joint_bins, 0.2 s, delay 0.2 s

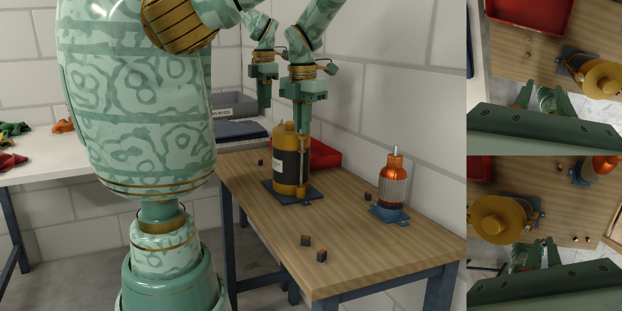R joints 123 20 -131 124 -99 61 -124, 353 -102 997, 1 -1 -100, 33 -95 1, 12. L joints 113 36 -117 126 117 -82 107, 358 141 1016, -1 1 -100, -3 -100 -1, 42. Torso joints 379. Base. Camera -77 -857 1243, 29 89 -34, 94 -33 -4

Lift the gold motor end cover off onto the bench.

96 146 129 132 84 142 132 0 125 99 134 106 136 129 134 125 128 128 128 128
